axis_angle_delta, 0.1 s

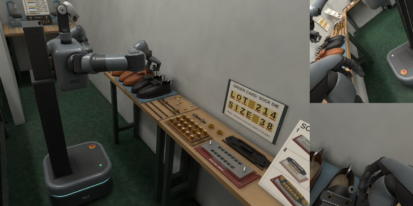R 580 -80 900, -2 9 -100, 99 -10 -2, 0, tips 17 33 108, 25 55 109, 6 44 65, -13 42 58. L 250 441 875, 2 0 -100, -21 98 0, 45, tips 17 -4 124, 27 -88 125, 6 -44 75, -13 -40 66. Base. Camera -140 -1425 1485, 42 77 -48, 88 -47 3

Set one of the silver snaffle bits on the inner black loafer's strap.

right position: 0.1 0.1 -0.6; rotation: 0.35 -0.16 -0.92 1.5; gripper: 0.0; thumb: 0.2 0.4 -0.2; index: -0.1 -0.4 -0.2; middle: 0.0 0.0 0.0; ring: 0.0 -0.1 0.1
left position: 0.0 -0.1 0.0; gripper: 4.5; thumb: 0.0 0.0 0.0; index: 0.0 0.0 0.0; middle: 0.0 0.0 0.0; ring: 0.0 0.0 0.0
base: 0.0 0.0 0.0
